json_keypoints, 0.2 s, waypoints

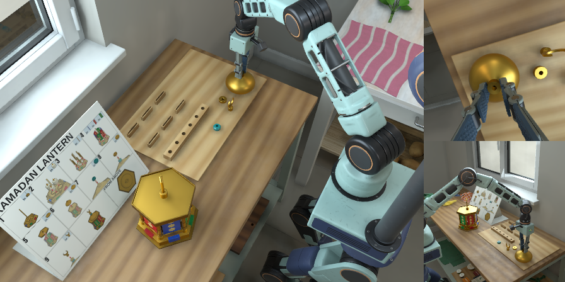R 546 -299 87, 0 1 -100, 1 100 1, 23. Base. Camera 70 757 1242, 29 -51 -81, -87 -50 1
{"arm": {"points": [545.0, -299.2, 206.6, 545.3, -320.1, 86.5, 545.8, -277.0, 86.7]}, "base": [0.0, 0.0, 0.000]}

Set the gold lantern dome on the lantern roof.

{"arm": {"points": [542.8, -287.5, 237.6, 543.4, -297.2, 117.6, 543.7, -276.9, 117.7]}}
